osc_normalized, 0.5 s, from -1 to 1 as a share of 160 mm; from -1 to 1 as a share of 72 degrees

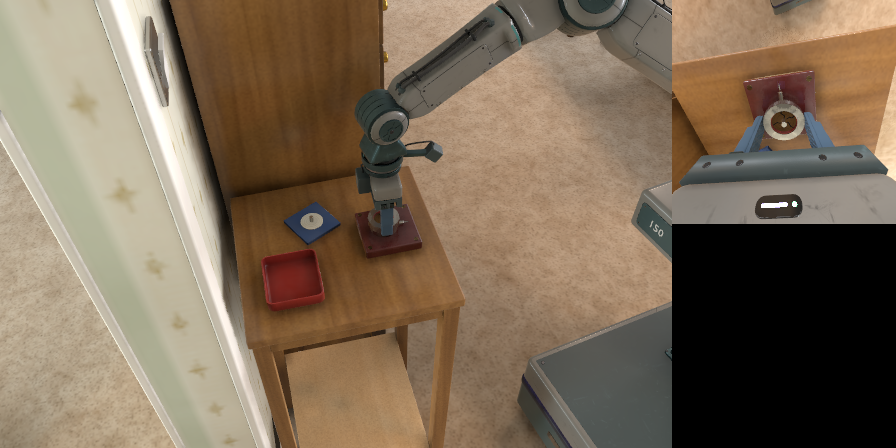R 618 -270 51, 0 0 -100, 23 97 0, 56. Camera 937 482 889, -20 -66 -72, -93 36 -7

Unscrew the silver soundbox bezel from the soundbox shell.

[-0.005, -0.004, 0.007, 0.001, 0.002, 0.017, 0.16]
